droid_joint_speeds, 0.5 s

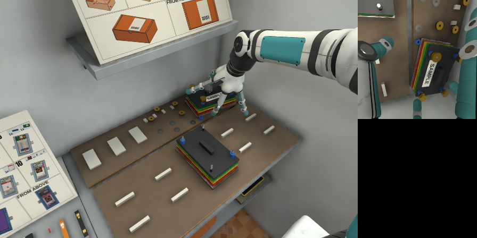R joints 21 7 104 8 50 28, 591 -173 154, 35 -2 -94, 56 -80 23, 128, tips 0 -73 147, 110 -36 132, 42 58 147, -42 58 147, -108 -35 133. Torso joints 534. Base. Camera 186 309 648, 57 -42 -70, -60 -80 -1

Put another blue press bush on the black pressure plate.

[0.05, -0.05, 0.06, 0.03, -0.05, 0.82, 0.04, 0.000, -0.016, 0.000, 0.000, 0.000, 0.000, 0.007, 0.011, 0.000, -0.007, 0.010, 0.000, 0.000, 0.000, 0.000, 0.000, 0.000, 0.000, 0.000]
